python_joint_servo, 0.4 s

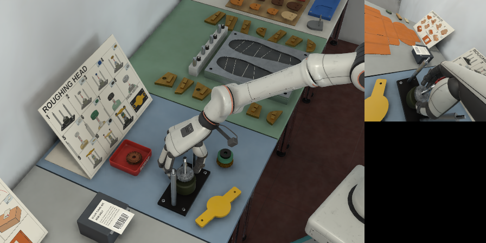R joints -23 18 112 38 32 -79, 559 315 96, -3 0 -100, 55 83 -2, 51, tips 22 29 176, 34 102 178, 8 101 179, -14 61 79, -31 60 72. Torso joints 472. Base. Camera -92 1006 1350, 47 -49 -73, -72 -69 0
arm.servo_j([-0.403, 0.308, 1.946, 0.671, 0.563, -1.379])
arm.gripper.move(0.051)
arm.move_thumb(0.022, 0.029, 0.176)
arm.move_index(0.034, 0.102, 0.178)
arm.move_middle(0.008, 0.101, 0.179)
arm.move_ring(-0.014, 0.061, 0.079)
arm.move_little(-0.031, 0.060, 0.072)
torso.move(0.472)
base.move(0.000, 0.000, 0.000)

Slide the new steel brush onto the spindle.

arm.servo_j([-0.403, 0.306, 1.948, 0.673, 0.562, -1.381])
arm.gripper.move(0.059)
arm.move_thumb(0.022, 0.023, 0.176)
arm.move_index(0.034, 0.107, 0.178)
arm.move_middle(0.008, 0.106, 0.179)
arm.move_ring(-0.015, 0.061, 0.079)
arm.move_little(-0.031, 0.059, 0.073)
